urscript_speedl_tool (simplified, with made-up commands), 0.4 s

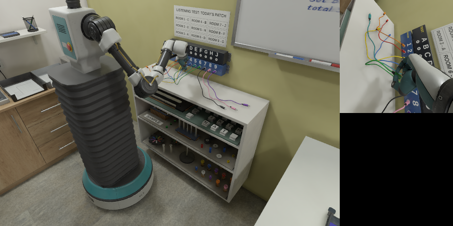R 79 568 1282, 38 91 15, -29 -4 96, 1, tips 18 35 107, 19 56 108, 7 45 63, -10 43 56, -23 42 51. Base. Camera 1549, -2 58 81, 100 3 0

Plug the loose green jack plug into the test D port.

speedl(in_tool([0.074, -0.126, 0.087, 0.24, 0.28, 0.82]), a=5)
rq_move(255)
set_thumb([0.000, 0.000, 0.000])
set_index([0.000, 0.000, 0.000])
set_middle([0.000, 0.000, 0.000])
set_ring([0.000, 0.000, 0.000])
set_little([0.000, 0.000, 0.000])
set_base([0.000, 0.000, 0.000])
